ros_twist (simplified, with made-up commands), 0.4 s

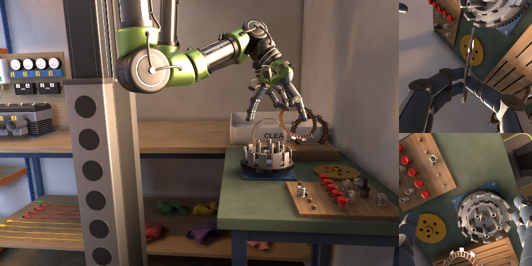R 403 -52 1043, 0 -11 -99, -94 34 -4, 126, tips 0 -75 146, 12 74 147, -12 74 147. L 467 147 1049, 49 -55 -68, -18 69 -70, 0, tips 0 7 144, 12 -7 146, -12 -7 146. Base. Camera 296 -873 1167, -13 97 -20, 99 12 -3

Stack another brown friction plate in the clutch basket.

right_twist: {linear: {x: 0.000, y: 0.000, z: 0.000}, angular: {x: 0.00, y: 0.00, z: 0.00}}
right_gripper: {position: 0.126}
right_thumb: {thumb_x: 0.000, thumb_y: 0.000, thumb_z: 0.000}
right_index: {index_x: 0.000, index_y: 0.000, index_z: 0.000}
right_middle: {middle_x: 0.000, middle_y: 0.000, middle_z: 0.000}
left_twist: {linear: {x: -0.115, y: -0.079, z: -0.037}, angular: {x: -0.65, y: -0.17, z: 0.24}}
left_gripper: {position: 0.000}
left_thumb: {thumb_x: 0.000, thumb_y: 0.000, thumb_z: 0.000}
left_index: {index_x: 0.000, index_y: 0.000, index_z: 0.000}
left_middle: {middle_x: 0.000, middle_y: 0.000, middle_z: 0.000}
cmd_vel: {linear: {x: 0.000, y: 0.000}, angular: {z: 0.000}}
